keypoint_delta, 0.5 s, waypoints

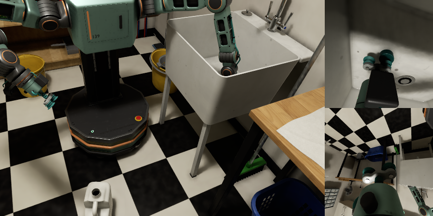R -325 623 626, 67 73 -13, -13 29 95, 40. L 400 891 1008, 2 100 -3, -44 3 90, 40. Camera 1481, 6 70 71, 100 -9 0

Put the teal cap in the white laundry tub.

R500500500 L495316509501499499501499499
